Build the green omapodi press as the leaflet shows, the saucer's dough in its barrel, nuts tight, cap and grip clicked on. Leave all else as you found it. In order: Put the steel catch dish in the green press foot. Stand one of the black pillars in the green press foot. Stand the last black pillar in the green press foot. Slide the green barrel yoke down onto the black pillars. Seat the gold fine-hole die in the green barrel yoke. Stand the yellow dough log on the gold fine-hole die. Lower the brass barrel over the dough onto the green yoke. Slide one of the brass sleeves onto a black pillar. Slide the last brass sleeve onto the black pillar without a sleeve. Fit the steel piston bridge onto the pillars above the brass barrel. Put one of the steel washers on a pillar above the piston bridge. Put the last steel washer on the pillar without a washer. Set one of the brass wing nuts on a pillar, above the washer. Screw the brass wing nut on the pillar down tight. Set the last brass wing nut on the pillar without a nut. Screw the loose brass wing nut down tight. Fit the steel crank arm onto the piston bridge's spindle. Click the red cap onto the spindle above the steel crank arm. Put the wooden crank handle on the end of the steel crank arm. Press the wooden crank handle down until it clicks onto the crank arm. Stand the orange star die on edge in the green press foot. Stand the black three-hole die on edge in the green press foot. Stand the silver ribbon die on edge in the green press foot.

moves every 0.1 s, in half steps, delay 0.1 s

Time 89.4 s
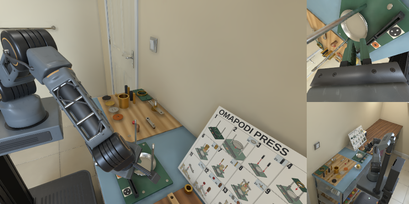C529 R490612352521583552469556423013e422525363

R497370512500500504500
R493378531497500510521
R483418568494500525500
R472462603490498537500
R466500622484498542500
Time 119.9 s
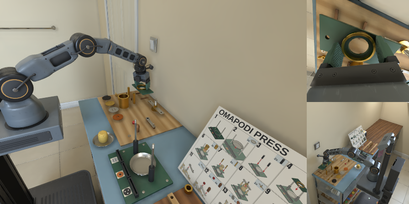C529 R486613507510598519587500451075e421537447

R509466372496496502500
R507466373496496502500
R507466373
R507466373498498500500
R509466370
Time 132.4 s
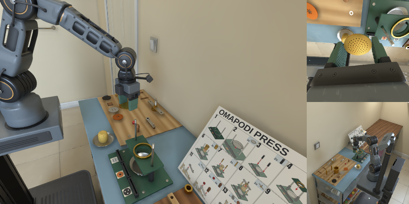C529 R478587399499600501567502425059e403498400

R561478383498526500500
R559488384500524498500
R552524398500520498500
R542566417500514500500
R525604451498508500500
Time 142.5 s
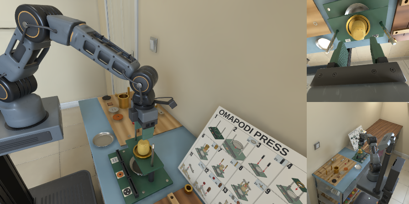C529 R495590367500600501548501412052e420511386

R473446589500484500500
R465496612500478502500
R460528625500474502500
R460536625500472500500
R462538622502472500500
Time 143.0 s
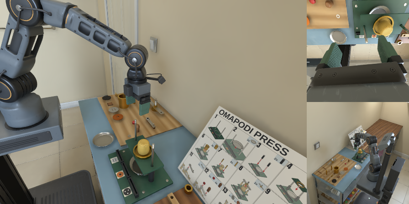C529 R486583393499600500563500422084e409502396

R462540622502472500500
R462540622500472500500
R460540623500470500500
R462540620502470502500
R462542622502468502500
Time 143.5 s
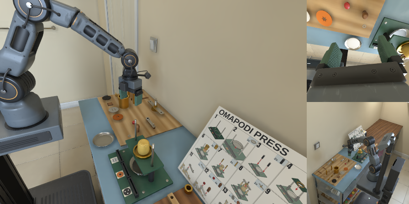C529 R475594424500600500581500441084e406500407

R462540622500468500500
R460540623500470500500
R460540625502470500500
R462540622502470500500
R462540622502470500500
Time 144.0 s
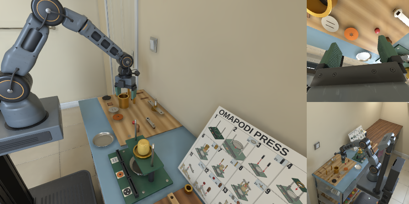C529 R465604456499600500594501466084e406503420

R464540618500472500500
R471540595500478500500
R480536564502486500500
R491522533
hold
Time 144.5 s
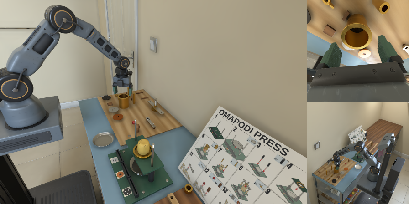C529 R457613478499600499599500484084e408511435

hold
hold
hold
R500518500
R500536500
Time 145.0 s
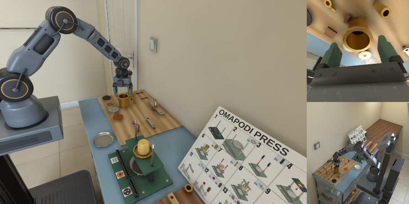C529 R457614480500600500599500485084e408512436

R500546500
R500540500498500500477
R500524500
hold
hold
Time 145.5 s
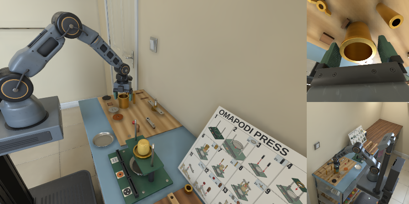C529 R457623480499600499599501485084e411516439

hold
hold
R500494498
R503468492
R508438479502504500500
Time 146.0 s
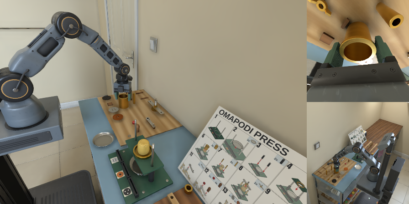C529 R457623480499600499599501485072e411516439

R519424444502512500500
R529428407500522500500
R537436388500526500500
R539440384500528500500
R537442384500528500500
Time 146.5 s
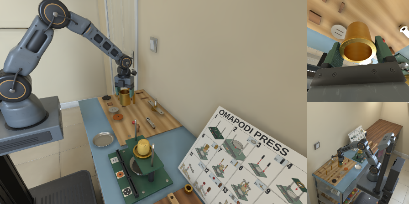C529 R463607463499600500596501472072e407506426

R538442382500530500500
R538442382498530500500
R538442382498530500500
R538440382500530500500
R538440382500530500500
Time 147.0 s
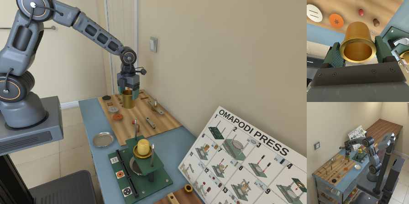C529 R474591430499600500584501446072e404500411

R538442382500530500500
R538442382498528498500
R538440382498528498500
R539440384500528500500
R538440382500526500500
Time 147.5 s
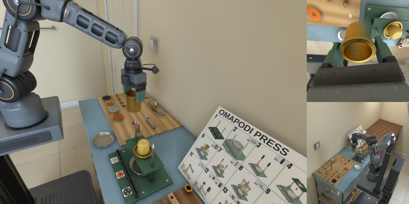C529 R484577400499600500567501426072e404499400

R538446382500524500500
R538460380500524498500
R537488386500522498500
R527542413498516500500
R517588450498510500500
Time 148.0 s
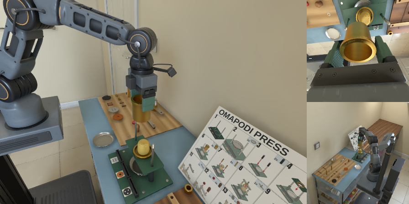C529 R494569370500600501551501414072e412504390

R506596481
R502576496
R500540502
hold
hold
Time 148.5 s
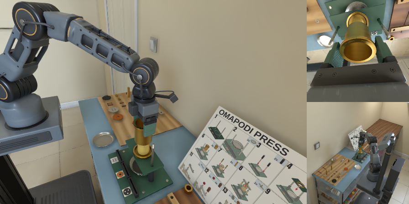C529 R495587366499600501548501412072e418510386

R498496500
R498498500
R498512500
R500524502498500502500
R500536502
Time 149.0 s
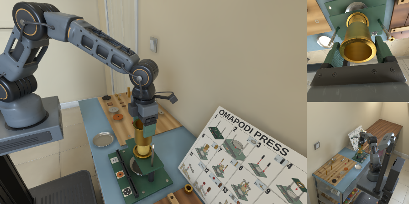C529 R495589366499600501548501412072e418510386

R500538500
R498536500
R500530500
R500518500
R500504500
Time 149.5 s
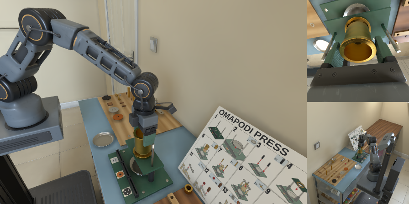C529 R495599366498600500548501412072e421513385

hold
hold
hold
R498500500
R498502500
R500506500
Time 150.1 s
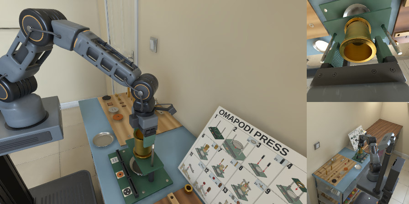C529 R495600366498600500548501412072e422514385

R500508500
R500508500
R500508500
R500504500
hold
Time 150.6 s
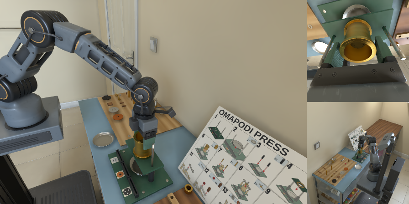C529 R495602366498600500548501412072e423515385

hold
hold
R500500500500500500510
hold
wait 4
R500498502
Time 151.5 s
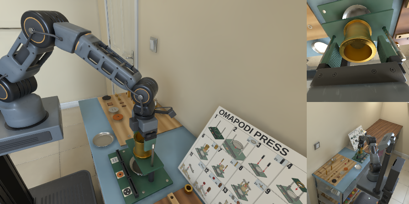C529 R495602366499600500548500412082e423515385

R498476502
R498444502500500500460
R495414515500498500460
R491400535500494500460
R485426570500486500500
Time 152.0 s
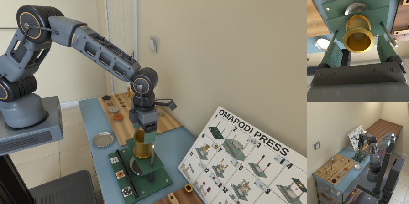C529 R495592368499600500549501413082e419511386

R478464601500480500460
R474502619500476500461
R474518621502474500500
R472526619502474502500
R472528619500474502500
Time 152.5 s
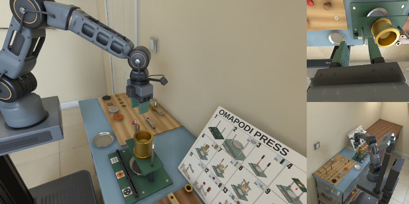C529 R489584392499600500563500422040e411503397

R474528621500472500500
R474526621502472500500
R472526621502472500500
R472528619502472500500
R474528619502470500500
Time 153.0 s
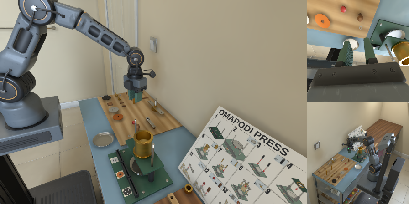C529 R481591423499600499580500440028e409502408

R474528621500470500500
R474526621500472500500
R472528621502472500500
R474526619502474500500
R474526619502474500500
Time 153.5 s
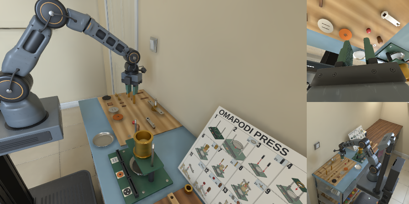C529 R474598455499600499593500463028e410506421

R474526619502476500500
R472528619502476500500
R472528619500476502500
R474528619500478502500
R476528619502480500500
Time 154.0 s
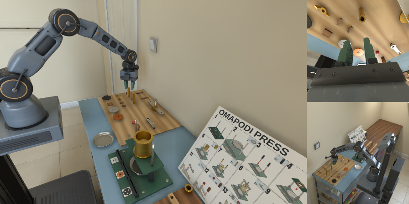C529 R467605482499600499598501483028e411515437

R474526617502480500500
R477528595502484500500
R486528566502490500500
R493520535
hold
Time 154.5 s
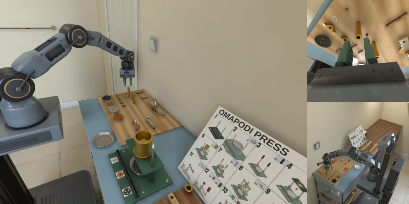C529 R460613511499600499600501500028e411529452

hold
hold
hold
hold
R506518497
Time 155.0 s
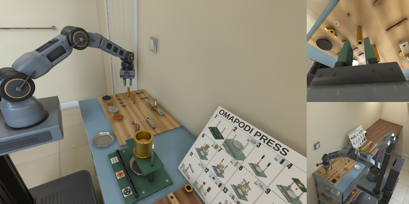C529 R459614513499600500600501500028e411530453

R508536495
R506548495
R502544498500500500480
R500528500
hold
